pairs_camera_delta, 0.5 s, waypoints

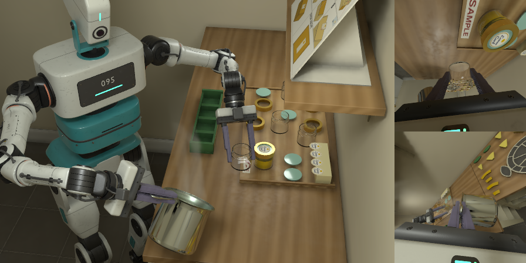R -70 170 1419, 76 22 61, -37 92 12, 6. L 144 85 1798, 11 99 -11, 99 -10 11, 66. Base. Camera 1290, -1 -79 -61

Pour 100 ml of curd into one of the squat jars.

R: position x=-1 y=-3 z=-2 rotation rx=+0.7 ry=+0.4 rz=-0.6 grip=-6 | L: position x=-53 y=+84 z=-73 rotation rx=-0.3 ry=+6.2 rz=+4.9 grip=-8 | base forward=+0 left=+0 turn_left=+0.0
